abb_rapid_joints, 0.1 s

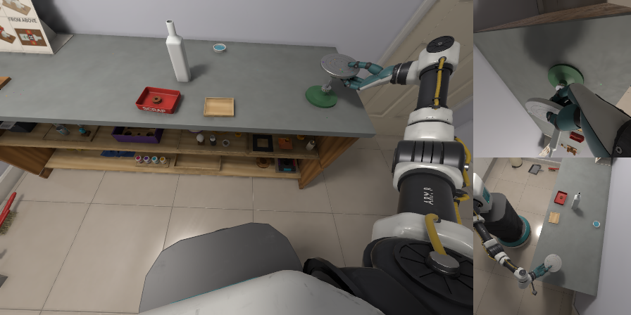R joints 55 56 53 88 -79 120, 623 -582 156, 85 52 10, 10 3 -99, 6, tips 15 46 122, 21 66 125, 5 67 125, -12 67 121, -28 67 109. Torso joints 216. Base. Camera 141 -24 512, 48 -14 -87, -23 -97 3
MoveAbsJ [55.0,55.8,52.7,88.3,-78.6,119.6], vmax, fine, tool0;
g_MoveTo 5.8;
Set_thumb [15.5,45.5,122.4];
Set_index [21.4,65.9,124.7];
Set_middle [4.6,66.7,124.6];
Set_ring [-11.9,67.0,121.0];
Set_little [-27.7,66.8,108.5];
Set_torso [216.2];
Set_base [0.0,0.0,0.0];

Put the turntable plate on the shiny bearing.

MoveAbsJ [54.6,55.7,52.1,89.4,-78.3,119.3], vmax, fine, tool0;
g_MoveTo 0.0;
Set_thumb [18.7,69.5,109.2];
Set_index [20.1,51.2,120.4];
Set_middle [4.7,59.0,122.0];
Set_ring [-12.1,64.2,120.4];
Set_little [-27.7,67.4,109.0];
